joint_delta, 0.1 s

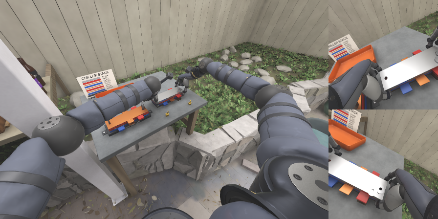R joints 78 59 -77 67 99 -53 -3, 659 -404 27, -3 23 -97, 99 17 1, 34, tips 15 13 125, 15 80 126, 6 45 63, -10 43 56, -22 42 51. L joints 86 -16 -91 52 50 -69 92, 629 -215 27, 6 -26 -96, -98 -18 -1, 35, tips 15 -13 124, 15 -80 125, 6 -45 63, -10 -42 56, -22 -42 51. Torso joints 549. Base. Camera 126 -37 465, 66 -32 -69, -43 -90 0

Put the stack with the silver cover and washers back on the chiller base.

R500502500503499500501485t501510499i501490499m500500500r500500500l501499501 L500501500503499499502485t501490499i500510499m500500500r500501501l501501501 B500500500
